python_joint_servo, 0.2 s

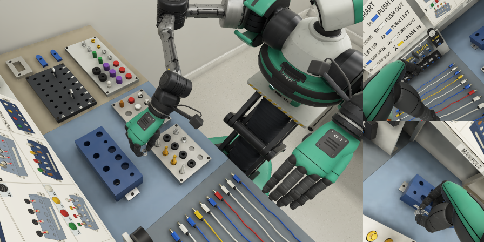R joints 97 40 -89 97 58 -72 61, 598 -117 95, -1 0 -100, 100 0 -1, 4, tips 15 33 124, 16 60 126, 7 44 66, -10 42 58, -22 41 53. L joints 104 55 -61 116 76 -100 55, 475 182 296, 0 0 -100, -100 0 0, 96, tips 15 12 123, 21 -106 124, 4 -106 125, -13 -107 122, -28 -104 102. Torso joints 236. Base. Camera 814 157 727, -47 -37 -80, -74 66 13
right.servo_j([1.684, 0.707, -1.549, 1.692, 1.007, -1.249, 1.073])
right.gripper.move(0.004)
right.move_thumb(0.015, 0.033, 0.124)
right.move_index(0.016, 0.060, 0.126)
right.move_middle(0.007, 0.044, 0.066)
right.move_ring(-0.010, 0.042, 0.058)
right.move_little(-0.022, 0.041, 0.053)
left.servo_j([1.810, 0.965, -1.063, 2.029, 1.320, -1.745, 0.965])
left.gripper.move(0.096)
left.move_thumb(0.015, 0.012, 0.123)
left.move_index(0.021, -0.106, 0.124)
left.move_middle(0.004, -0.106, 0.125)
left.move_ring(-0.013, -0.107, 0.122)
left.move_little(-0.028, -0.104, 0.102)
torso.move(0.236)
base.move(0.000, 0.000, 0.000)

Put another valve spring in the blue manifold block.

right.servo_j([1.667, 0.627, -1.525, 1.438, 1.041, -1.165, 0.910])
right.gripper.move(0.000)
right.move_thumb(0.016, 0.040, 0.122)
right.move_index(0.017, 0.054, 0.124)
right.move_middle(0.007, 0.044, 0.067)
right.move_ring(-0.010, 0.041, 0.059)
right.move_little(-0.021, 0.040, 0.054)
left.servo_j([1.810, 0.965, -1.063, 2.029, 1.321, -1.745, 0.965])
